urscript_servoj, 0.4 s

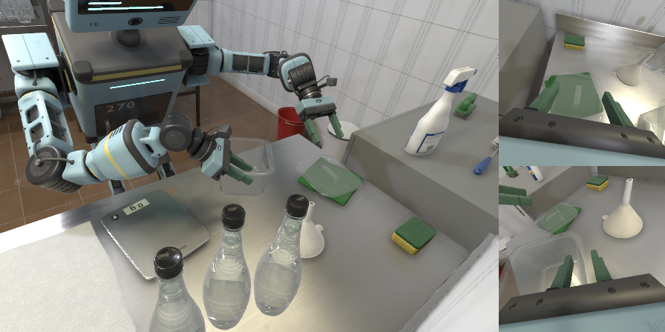R joints 103 9 -56 86 -121 61 10, 635 108 95, 42 71 -57, 83 -55 -7, 34. L joints 110 71 -63 107 -118 55 33, 648 388 133, 82 -11 -57, -14 -99 0, 80. Torso joints 285. Camera 1078 -260 566, -61 51 -61, 58 81 9
servoj([1.7935, 0.1579, -0.9801, 1.4948, -2.1107, 1.0628, 0.1729]) # right
rq_move(177) # right
servoj([1.9208, 1.2405, -1.1055, 1.8720, -2.0641, 0.9514, 0.5759]) # left
rq_move(70) # left
set_torso([0.285])

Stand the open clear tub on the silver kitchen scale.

servoj([1.7803, 0.1599, -0.9859, 1.4949, -2.1179, 1.0520, 0.1695]) # right
